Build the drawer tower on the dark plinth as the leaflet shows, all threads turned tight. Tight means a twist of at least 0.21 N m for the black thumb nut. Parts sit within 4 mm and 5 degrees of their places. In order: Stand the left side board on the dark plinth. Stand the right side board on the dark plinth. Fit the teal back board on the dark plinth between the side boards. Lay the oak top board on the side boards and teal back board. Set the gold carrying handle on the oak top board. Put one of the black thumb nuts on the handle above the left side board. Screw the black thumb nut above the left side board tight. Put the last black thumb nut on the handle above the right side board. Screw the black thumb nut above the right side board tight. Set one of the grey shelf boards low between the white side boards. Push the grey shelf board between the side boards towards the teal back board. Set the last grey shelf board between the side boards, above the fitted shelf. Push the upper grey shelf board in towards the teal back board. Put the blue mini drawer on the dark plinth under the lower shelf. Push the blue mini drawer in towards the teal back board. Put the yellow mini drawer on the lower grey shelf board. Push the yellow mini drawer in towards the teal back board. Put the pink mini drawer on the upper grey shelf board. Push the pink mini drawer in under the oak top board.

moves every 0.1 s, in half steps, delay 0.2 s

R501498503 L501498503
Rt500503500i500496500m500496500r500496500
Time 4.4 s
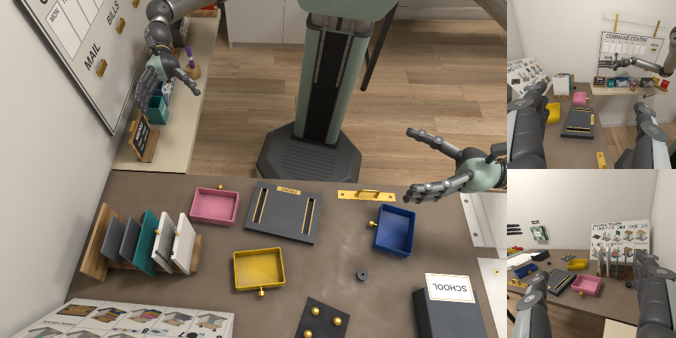C559 R437654399525507403403503475126t500425645i523573647m500573647r477573647e463658530 L577641338403506523523500597126t500576645i523426647m500426647r477426647e672630396

Rt500507500i500493500m500493500r500493500
R499498502t500510500i500491500m500491500r500491500
Rt500510500i500490500m500490500r500490500
Rt500509499i500490499m500490499r500490499
Rt500507499i500489499m500489499r500489499
Rt500506500i500490500m500490500r500490500
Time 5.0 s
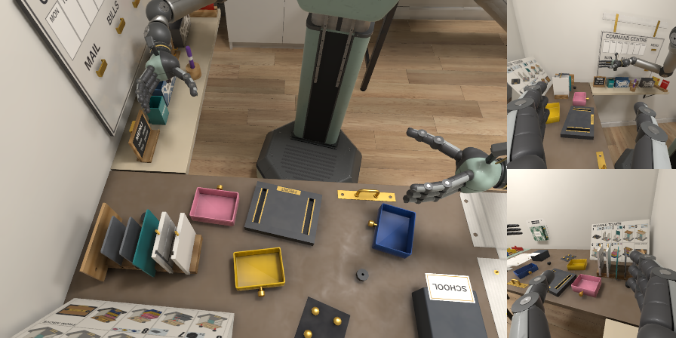C559 R437654399525507403403503475108t500436646i523561647m500561647r477561647e463658530 L577641338403507523523500597126t500576645i523426647m500426647r477426647e672630396

Rt500506500i500490500m500490500r500490500
Rt500507500i500489500m500489500r500489500
Rt500509500i500488500m500488500r500488500
Rt500510500i500488500m500488500r500488500
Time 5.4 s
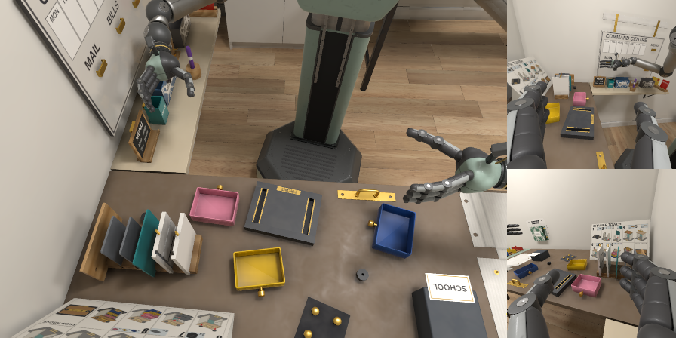C559 R437654399525507403403503475091t500442645i523550647m500550647r477550647e463658530 L577641338403507523523500597126t500576645i523426647m500426647r477426647e672630396

Rt500510500i500488500m500488500r500488500
Rt500510500i500488500m500488500r500488500
Rt500510499i500488500m500488500r500488500
Rt500509500i500495500m500495500r500495500
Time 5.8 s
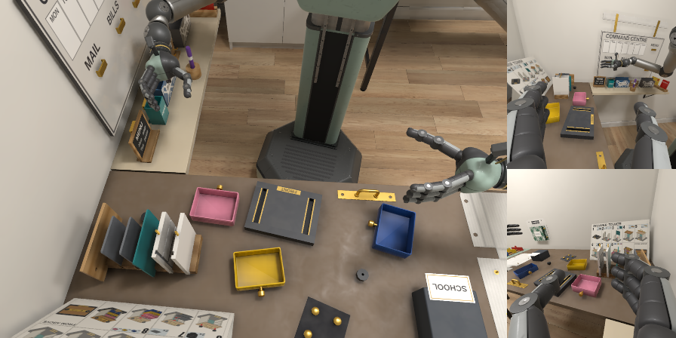C559 R437654399525507403403503475064t500453645i523534647m500534647r477534647e463658530 L577641338403507523523500597126t500576645i523426647m500426647r477426647e672630396

Rt500510500i500495500m500495500r500495500
Rt500511500
Rt500512500
Rt500503500i500498500m500498500r500498500
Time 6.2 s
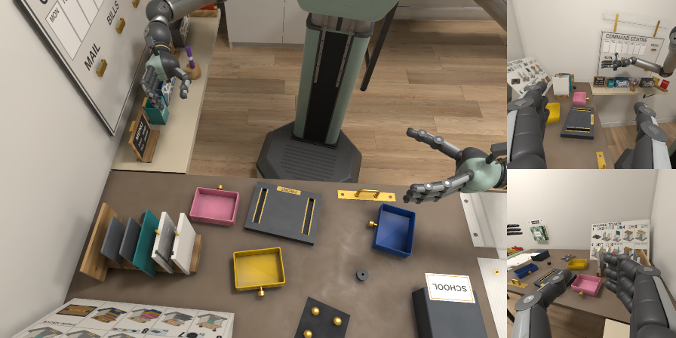C559 R437654399525507403403503475045t500463645i523526647m500526647r477526647e463658530 L577641338403507523523500597126t500576645i523426647m500426647r477426647e672630396

Rt500511497i500493498m500493498r500493498
Rt500503500i500499500m500499500r500499500
Rt500504499i500499500m500499500r500499500
Rt500500501i500503501m500503501r500503501
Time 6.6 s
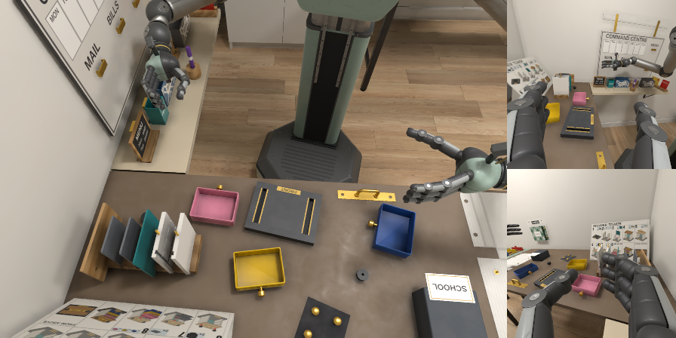C559 R437654399525507403403503475030t500473644i523521646m500521646r477521646e463658530 L577641338403507523523500597126t500576645i523426647m500426647r477426647e672630396

hold
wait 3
R501496503
hold
R500498504
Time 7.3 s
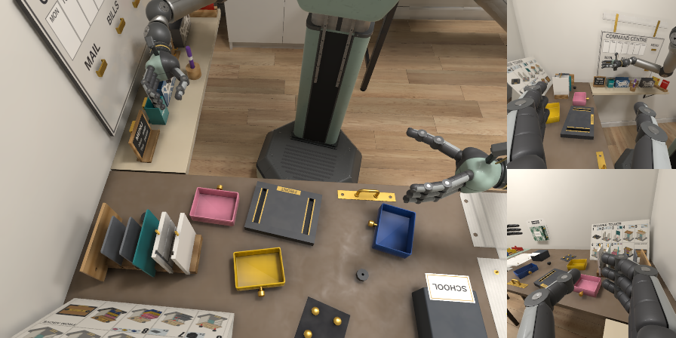C559 R437654399525507403403503475032t500474645i523524647m500524647r477524647e463658530 L577641338403507523523500597126t500576645i523426647m500426647r477426647e672630396

hold
hold
hold
R501494503 L499494502
R501482503e499484497 L499482502e498484499
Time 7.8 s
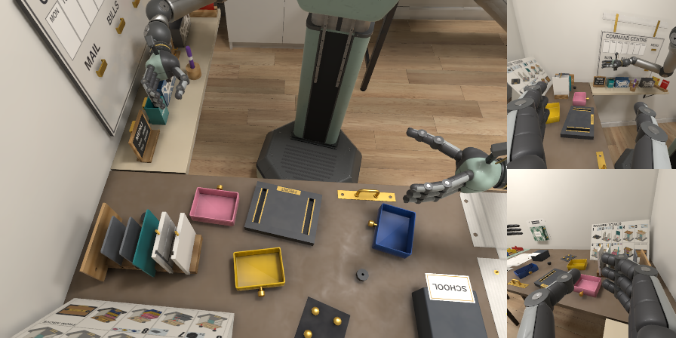C559 R437654400525507403403503475032t500474645i523524647m500524647r477524647e463658531 L577641338403507523523500597126t500576645i523426647m500426647r477426647e672630396

R499466502e499466497 L501466503e498466499
R499454502e499456497 L501452503e498456499
R501448503e496456499 L500446504e501456498
R501448503e496458499 L499448504e501456498
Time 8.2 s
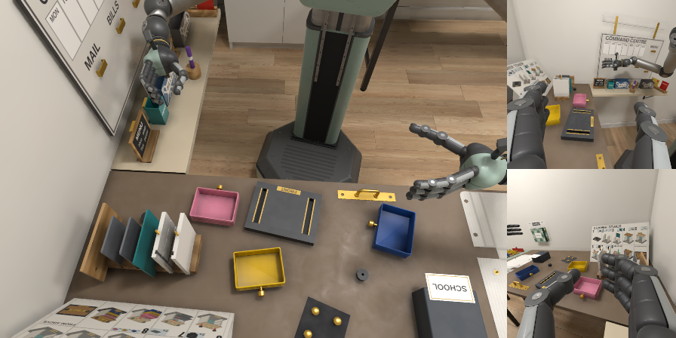C559 R437647400525507403403503475032t500474645i523524647m500524647r477524647e463652531 L577635338403507523523500597126t500576645i523426647m500426647r477426647e672624396

R499458502e498460499 L499458502e499458497
R499460502e499460497 L501460503e498460499
R499458502e499460497 L501458503e498460499
R501456503e498458499 L501456503e499458497
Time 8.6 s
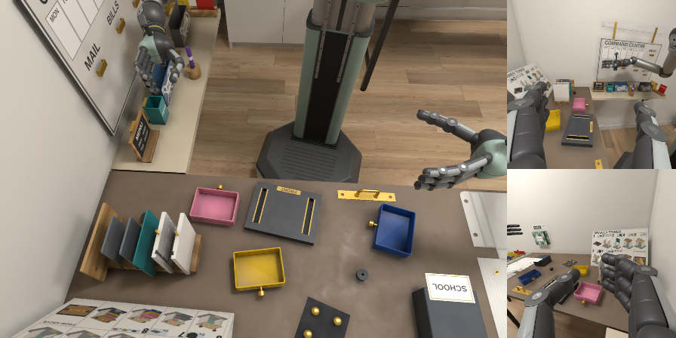C559 R437637400525507403403503475032t500474645i523524647m500524647r477524647e463643531 L577625338403507523523500597126t500576645i523426647m500426647r477426647e672615396

R501464503e500460500 L501464503e499460497
R501478503e503466499 L501476503e496466499
hold
hold
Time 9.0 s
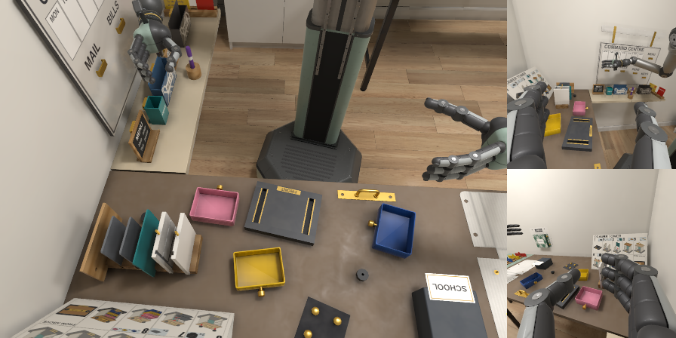C559 R437630400525507403403503475032t500474645i523524647m500524647r477524647e463635531 L577617338403507523523500597126t500576645i523426647m500426647r477426647e672607396

L499500502
hold
hold
R505510481506502500500 L491512496491502494500
R511526457512506503500 L479532487483504489500
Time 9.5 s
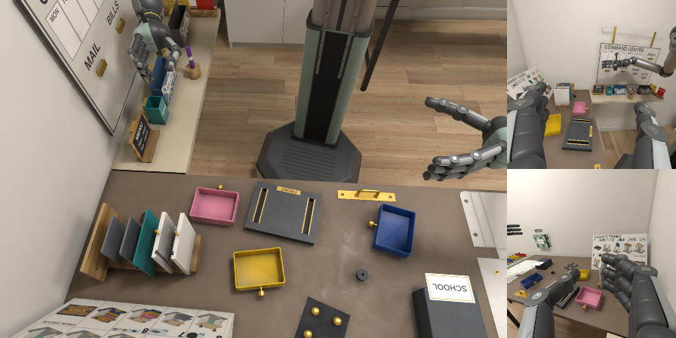C559 R437630400525507403403503475032t500474645i523524647m500524647r477524647e464634531 L577617338403507523523500597126t500576645i523426647m500426647r477426647e672606396

R513540439514508503500 L466552478475504486500
R517548429514508503500 L456570476474506483500
R519550424514508501500 L450578478472508483500
R520550422516508502500 L448580479472508483500
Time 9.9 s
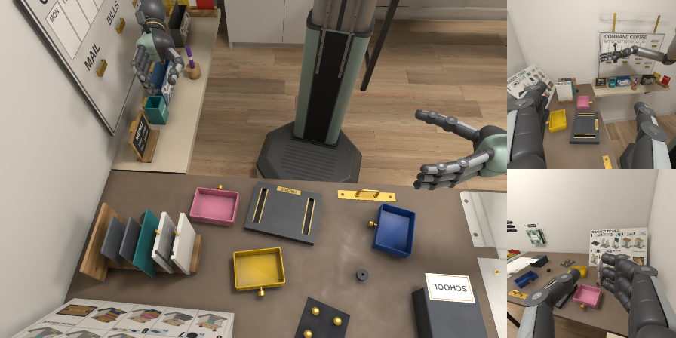C559 R439635391521514403402504479032t500474645i523524647m500524647r477524647e461636525 L572624336404516524526509596126t500576645i523426647m500426647r477426647e668605391

R519548424517508505500 L448582484473508481500
R518550421517510505500 L448582490471510480500
R518550421520512504500 L447582492471512480500
R519548419522512504500 L446582494473512481500
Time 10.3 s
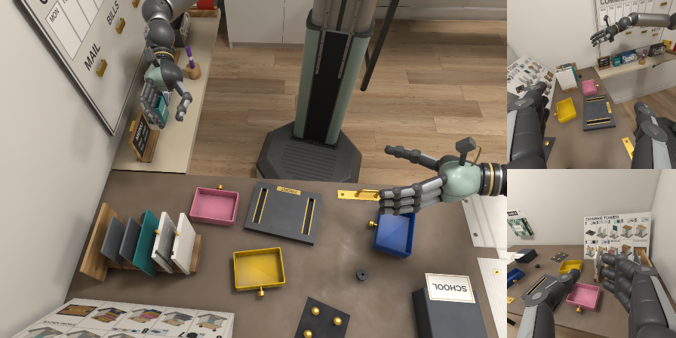C559 R443649371514527405401504486032t500474645i523524647m500524647r477524647e458643507 L560645330410535525535526590126t500576645i523426647m500426647r477426647e654605380

R519546419524512505500 L445580498473512481500
R521546420526514504500 L444576500475514482500
R520544422528516505500 L449566499476514484500
R519542424528516507500 L458554498480512486500
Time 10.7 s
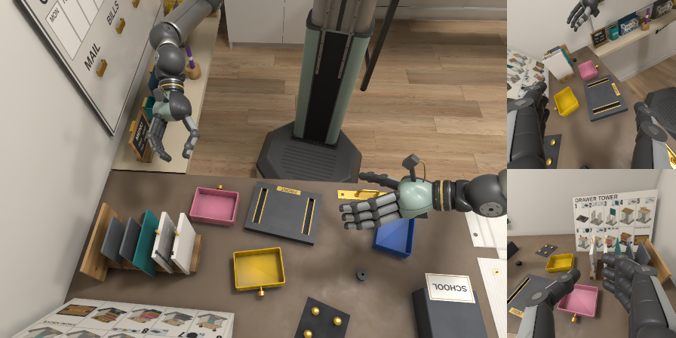C559 R447660353505543410400502496032t500474645i523524647m500524647r477524647e458647488 L548664329419552525548537579126t500576645i523426647m500426647r477426647e640606374

R519536435524514505500 L468542498485508488500
R520530443519512505500e512494421 L477532499490506492500
R517524457514508503500e506492440 L488516502493504495500
R512518470508506501500 L497502503
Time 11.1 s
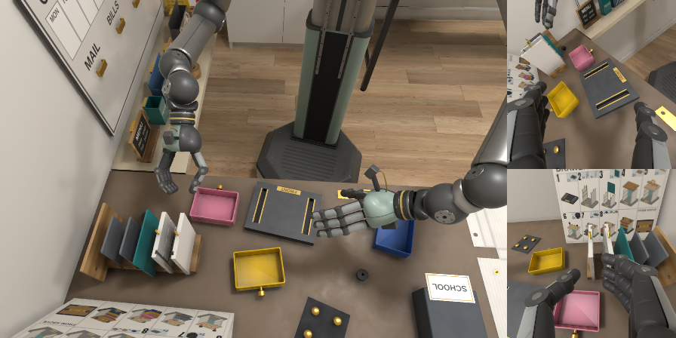C559 R451670337494560420400499507032t500474645i523524647m500524647r477524647e461647469 L539676328426563524559542569126t500576645i523426647m500426647r477426647e630606371

R505508487504502501500
R503500497
R501498503
hold
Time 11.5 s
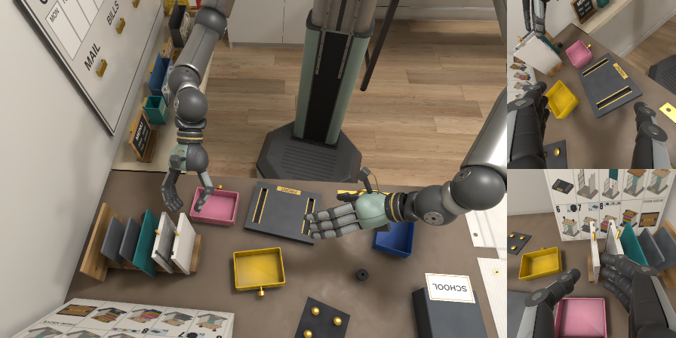C559 R452674331490564424401497510032t500474645i523524647m500524647r477524647e462647463 L538678328427565524560542568126t500576645i523426647m500426647r477426647e629606371

hold
hold
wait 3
L502496507
hold
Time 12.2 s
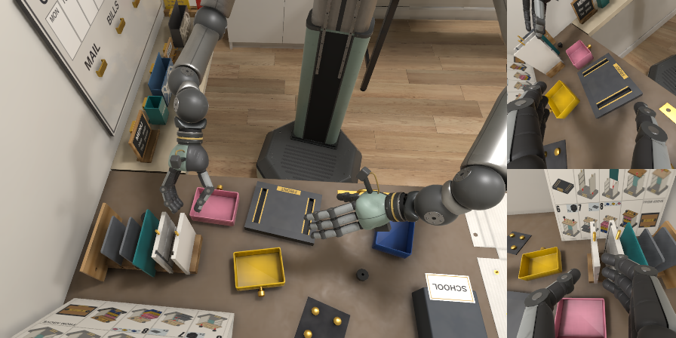C559 R453674331490564424401497510032t500474645i523524647m500524647r477524647e462647463 L538678328427564524560542568126t500576645i523426647m500426647r477426647e629606371

hold
hold
R494510489500502500500t500504500i500497500m500497500r500497500
R488522476500504500500t500505500i500495500m500495500r500495500
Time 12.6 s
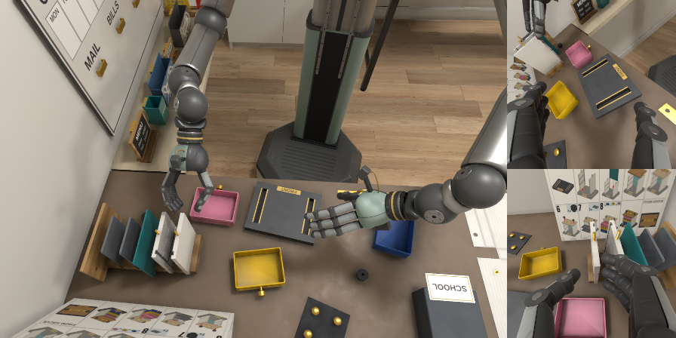C559 R453674331490564424401497510032t500474645i523524647m500524647r477524647e462647463 L538677328427564524560542568126t500576645i523426647m500426647r477426647e630607371

R488528470t500505500i500495500m500495500r500495500
R489526468t500505500i500495500m500495500r500495500
R492522476t500505500i500495500m500495500r500495500
R496512483t500505500i500495500m500495500r500495500
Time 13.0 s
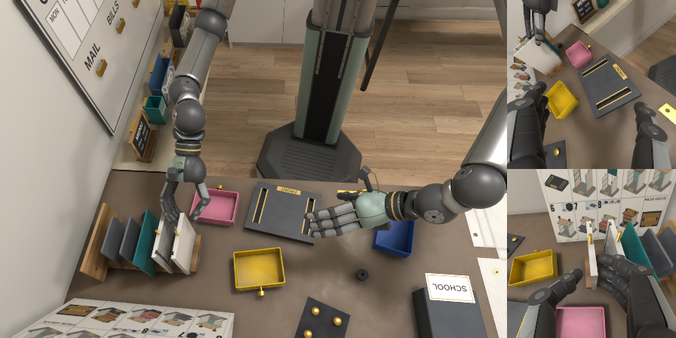C559 R450680324489564424401497512021t500479645i523519647m500518647r477519647e463645458 L538677328427564524560542568126t500576645i523426647m500426647r477426647e630607371

R498506493t500505500i500495500m500495500r500495500
Rt500505500i500495500m500495500r500495500
Rt500505500i500495500m500495500r500495500
Rt500505500i500495500m500495500r500495500
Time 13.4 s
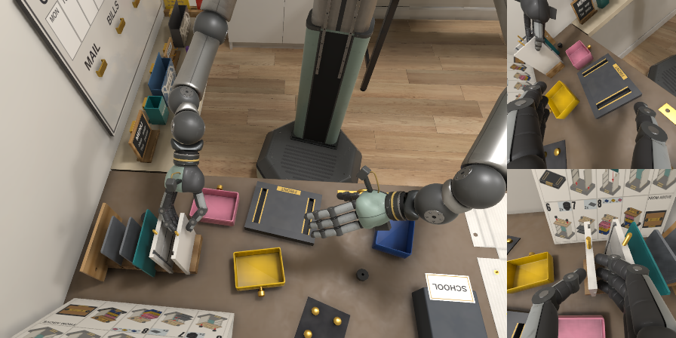C559 R449682322489564424401497512010t500485645i523513647m500513647r477513647e464645455 L538677328427564524560542568126t500576645i523426647m500426647r477426647e630607371

Rt500501500i500494500m500497500r500495500
Rt500506498i500497499m500497499r500497499
Rt500516492i500493496m500493496r500493496
Rt500524487i500490494m500489494r500489494
Rt500525486i500488494m500488494r500488494
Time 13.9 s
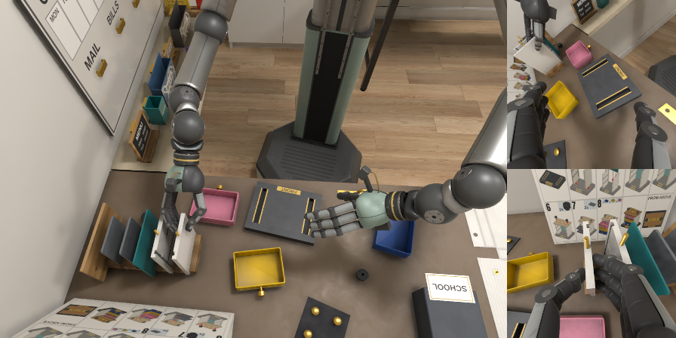C559 R449682322489564424401497512005t500486645i523509647m500510647r477510647e464645455 L538677328427564524560542568126t500576645i523426647m500426647r477426647e630607371

Rm500487495
hold
hold
R501476503498500499500r500487495
R503456503
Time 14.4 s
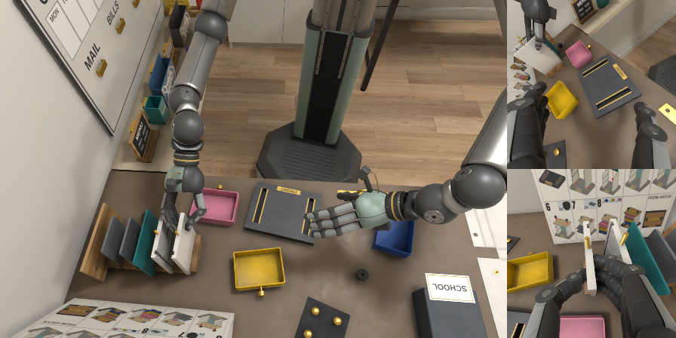C559 R449682322489564424401497512004t500488644i523509646m500510646r477509646e464645455 L538677328427564524560542568126t500576645i523426647m500426647r477426647e630607371

R517452507500502500500
R537458515500504500500e505504504
R564466523497510501500e511512515
R583472529497516503500e513514520
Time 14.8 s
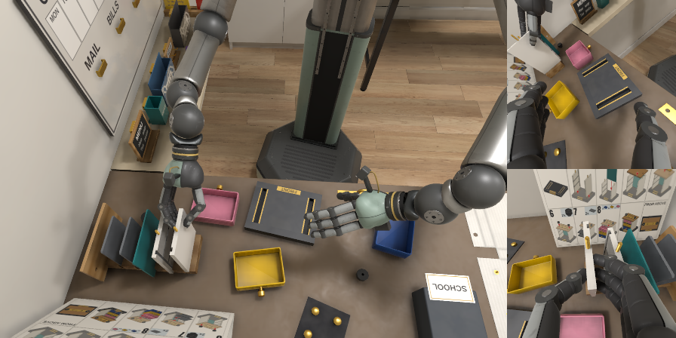C559 R452674323488564424401497513004t500488644i523509646m500510646r477509647e464645456 L538677328427564524560542568126t500576645i523426647m500426647r477426647e630607371

R595478531495522502500e506506511
R595478531493526502500e488490491
R595482533496524500500e476478469
R588486533496520500500e473468449
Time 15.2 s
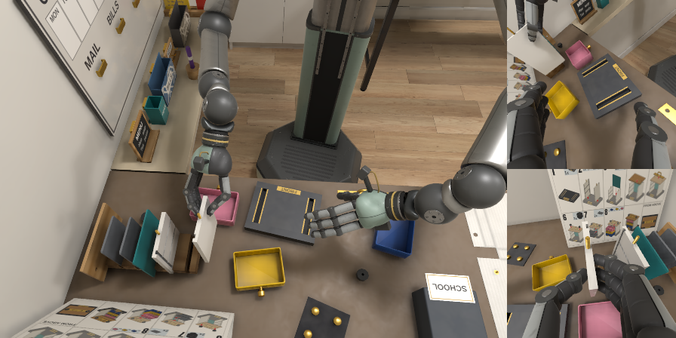C559 R470669328477562425404497526004t500488644i523510646m500510647r477509647e464647459 L538677328427564524560542568126t500576645i523426647m500426647r477426647e630606371

R576490530497512501500
R563490527
R536492517499502502500
R514496508
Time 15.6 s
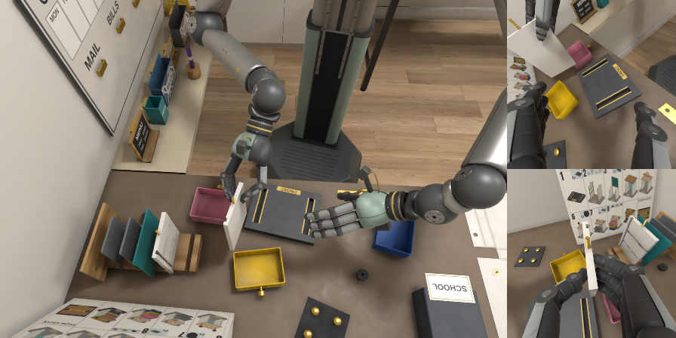C559 R488666335468560427407497537004t500488644i523509646m500510647r477509647e459640449 L538677328427564524560542568126t500576645i523426647m500426647r477426647e630607371

hold
hold
hold
B498501502
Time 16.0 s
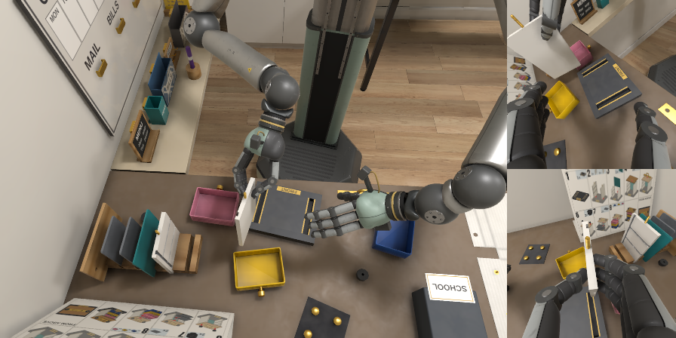C559 R491666336468560427408496538004t500488644i523510646m500510647r477509647e459638447 L538677328427564524560542568126t500576645i523426647m500426647r477426647e630607371

B489506509
B476513521
B464519531
B458522536
